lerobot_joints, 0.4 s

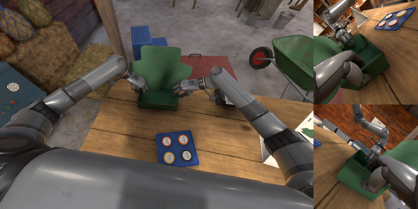R joints 33 38 -38 84 109 -63 -75, 537 -46 59, -3 43 -90, -5 90 43, 17, tips 17 32 122, 25 66 125, 6 66 124, -13 41 61. L joints 28 49 -35 96 88 -72 -60, 527 173 51, 0 -1 -100, 1 100 -1, 3, tips 17 -36 123, 24 -57 123, 6 -56 122, -14 -43 56. Torso joints 716. Base. Head 9 59. Camera 115 10 635, 51 8 -86, 15 -99 0
{"right_j1.pos": 33.4, "right_j2.pos": 37.9, "right_j3.pos": -38.0, "right_j4.pos": 84.0, "right_j5.pos": 108.8, "right_j6.pos": -63.2, "right_j7.pos": -74.5, "right_grip.pos": 18, "right_thumb_x.pos": 16.9, "right_thumb_y.pos": 31.9, "right_thumb_z.pos": 122.1, "right_index_x.pos": 25.2, "right_index_y.pos": 65.7, "right_index_z.pos": 124.6, "right_middle_x.pos": 5.6, "right_middle_y.pos": 65.9, "right_middle_z.pos": 124.2, "right_ring_x.pos": -13.3, "right_ring_y.pos": 41.3, "right_ring_z.pos": 61.5, "left_j1.pos": 28.2, "left_j2.pos": 48.6, "left_j3.pos": -34.6, "left_j4.pos": 96.4, "left_j5.pos": 87.7, "left_j6.pos": -71.8, "left_j7.pos": -59.8, "left_grip.pos": 3, "left_thumb_x.pos": 16.9, "left_thumb_y.pos": -36.4, "left_thumb_z.pos": 123.2, "left_index_x.pos": 24.4, "left_index_y.pos": -56.5, "left_index_z.pos": 123.4, "left_middle_x.pos": 5.6, "left_middle_y.pos": -55.7, "left_middle_z.pos": 122.1, "left_ring_x.pos": -13.6, "left_ring_y.pos": -43.1, "left_ring_z.pos": 56.1, "t1.pos": 716.0, "forward.pos": 0.0, "left.pos": 0.0, "turn_left.pos": 0.0, "pan.pos": 8.8, "tilt.pos": 59.0}

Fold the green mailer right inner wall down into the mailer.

{"right_j1.pos": 34.5, "right_j2.pos": 36.4, "right_j3.pos": -39.9, "right_j4.pos": 80.8, "right_j5.pos": 106.6, "right_j6.pos": -63.1, "right_j7.pos": -75.0, "right_grip.pos": 0, "right_thumb_x.pos": 19.0, "right_thumb_y.pos": 46.6, "right_thumb_z.pos": 117.3, "right_index_x.pos": 24.2, "right_index_y.pos": 55.5, "right_index_z.pos": 121.7, "right_middle_x.pos": 5.6, "right_middle_y.pos": 57.9, "right_middle_z.pos": 121.3, "right_ring_x.pos": -13.3, "right_ring_y.pos": 41.1, "right_ring_z.pos": 61.1, "left_j1.pos": 28.7, "left_j2.pos": 47.9, "left_j3.pos": -35.3, "left_j4.pos": 94.6, "left_j5.pos": 87.5, "left_j6.pos": -72.1, "left_j7.pos": -60.6, "left_grip.pos": 1, "left_thumb_x.pos": 19.8, "left_thumb_y.pos": -64.7, "left_thumb_z.pos": 110.9, "left_index_x.pos": 23.4, "left_index_y.pos": -39.8, "left_index_z.pos": 115.8, "left_middle_x.pos": 5.6, "left_middle_y.pos": -45.7, "left_middle_z.pos": 117.6, "left_ring_x.pos": -13.7, "left_ring_y.pos": -43.0, "left_ring_z.pos": 56.2, "t1.pos": 715.2, "forward.pos": 0.0, "left.pos": 0.0, "turn_left.pos": 0.0, "pan.pos": 8.7, "tilt.pos": 59.0}
